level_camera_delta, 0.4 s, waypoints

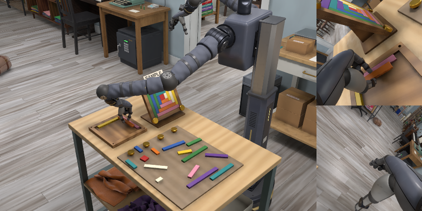R 107 651 1992, 0 100 0, -76 0 65, 96, tips 15 -12 123, 21 106 124, 4 106 125, -13 107 122, -28 104 102. L -187 956 1492, -1 100 0, -75 0 -66, 6, tips 15 -32 124, 15 -62 126, 6 -44 69, -10 -41 62, -21 -40 56. Base. Camera 992, -1 51 86, 100 2 0

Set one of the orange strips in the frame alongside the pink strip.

R500500500 L500503498500500500508t500506500i500494500m500500499r500500499l500500499 B500500500
